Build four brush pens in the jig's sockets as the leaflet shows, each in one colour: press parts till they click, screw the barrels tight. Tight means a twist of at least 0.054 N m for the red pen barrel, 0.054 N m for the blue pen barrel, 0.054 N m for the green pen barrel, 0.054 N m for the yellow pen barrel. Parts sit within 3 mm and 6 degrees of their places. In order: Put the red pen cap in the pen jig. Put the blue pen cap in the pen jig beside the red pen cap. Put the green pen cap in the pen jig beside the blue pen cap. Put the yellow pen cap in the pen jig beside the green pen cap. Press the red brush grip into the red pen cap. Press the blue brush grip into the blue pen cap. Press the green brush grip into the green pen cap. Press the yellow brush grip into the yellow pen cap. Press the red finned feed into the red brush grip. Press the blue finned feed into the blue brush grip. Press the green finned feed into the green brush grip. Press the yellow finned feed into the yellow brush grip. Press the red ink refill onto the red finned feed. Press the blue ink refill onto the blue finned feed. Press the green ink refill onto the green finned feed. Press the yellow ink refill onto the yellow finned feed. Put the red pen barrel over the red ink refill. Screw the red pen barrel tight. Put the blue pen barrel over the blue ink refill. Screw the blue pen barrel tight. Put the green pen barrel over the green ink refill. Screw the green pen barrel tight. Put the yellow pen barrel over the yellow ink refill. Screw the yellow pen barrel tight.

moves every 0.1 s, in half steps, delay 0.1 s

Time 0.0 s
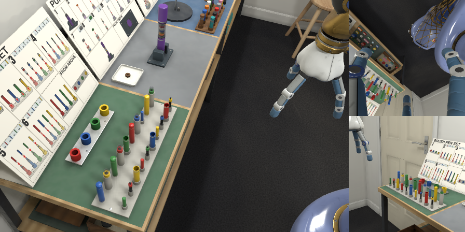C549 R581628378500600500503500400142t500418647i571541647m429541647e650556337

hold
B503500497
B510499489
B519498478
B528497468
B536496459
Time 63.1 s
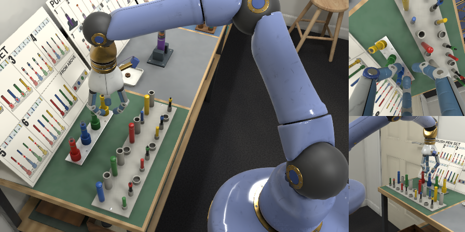C549 R468668398499600501520501402022t500481646i517510646m483509646e548586397

R541510396t500500501i501500501m499501501
R541512396e509466472
R539514397t500499501e503468470
R538520399e494474471
R536528402e488480473
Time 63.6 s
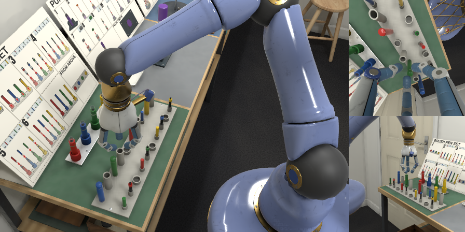C549 R477671374500600501520501402022t500481647i517509647m483510647e551577391

R530540420
R523550442
R513550470
R506542489
R501524498
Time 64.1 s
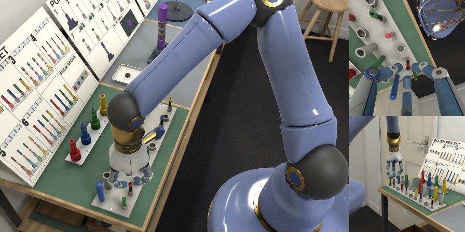C549 R485682353500600501520501402022t500481647i517509647m483510647e546576386

hold
hold
hold
R500502500t500506500i495498500m505497500
hold
R500502500t500506500i495497500m505497500
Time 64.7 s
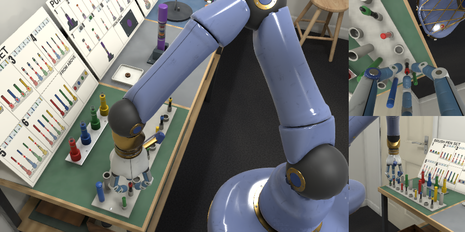C549 R485685353500600500520501402020t500482647i516509647m484509647e544577387

Rt500506500i495497500m505497500
Rt500506500i495497500m505497500
R500496500i495497499m505497499
R500480500t500503498i495497497m505497497
R496460502t500506496i491495494m509495494
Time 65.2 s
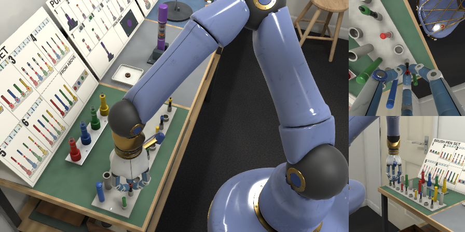C549 R485685353500600500520500402007t500490648i511506648m489506648e544577387

R480440513t500509494i488493492m512493492
R461428526
R441432538
R425440547
R418450553
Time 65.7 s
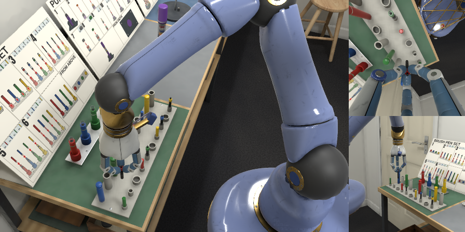C549 R478670358500600500520500402005t500491646i510506647m490505647e547575387

R412458557
R412464557e446532495
R412470557
R419478552
R429490545
